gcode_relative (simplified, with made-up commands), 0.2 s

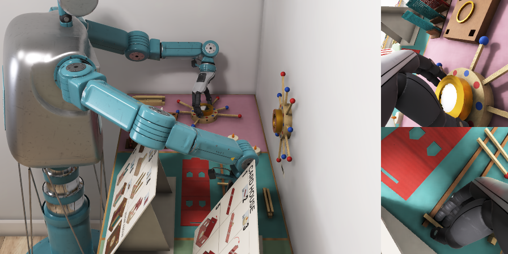R 444 -515 22, -17 -47 -86, 28 82 -50, 12, tips 15 34 124, 21 60 125, 4 61 125. L 568 101 40, 18 -19 -97, 72 69 0, 75, tips 15 -2 125, 21 -92 125, 4 -91 125. Base. Camera -50 -1600 1067, 27 81 -52, 95 -31 1

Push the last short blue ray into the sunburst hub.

T1 G91 G1 X0.0 Y-0.4 Z-3.0 A0.0 B0.0 C0.0 S11.7
T1 M100 (middle) -0.1 -1.0 -0.4
T2 G91 G1 X0.0 Y0.0 Z0.0 A0.0 B0.0 C0.0 S74.9
